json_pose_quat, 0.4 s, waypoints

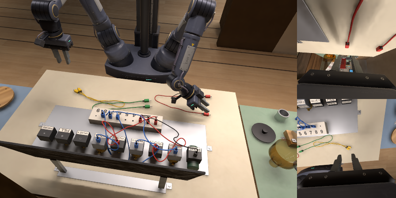R 412 -297 257, 0 -1 -100, -1 -100 1, 31. L 413 381 62, 2 78 -63, -100 3 1, 31. Base. Camera 1043 158 797, -65 -7 -75, -14 99 3
{"right": {"position": [0.412, -0.297, 0.257], "rotation": [0.006, 1.000, -0.003, -0.002], "gripper": 0.031}, "left": {"position": [0.413, 0.381, 0.062], "rotation": [0.305, -0.627, 0.650, 0.303], "gripper": 0.031}, "base": [0.000, 0.000, 0.000]}

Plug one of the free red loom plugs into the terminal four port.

{"left": {"position": [0.413, 0.384, 0.018], "rotation": [0.312, -0.623, 0.653, 0.297]}}
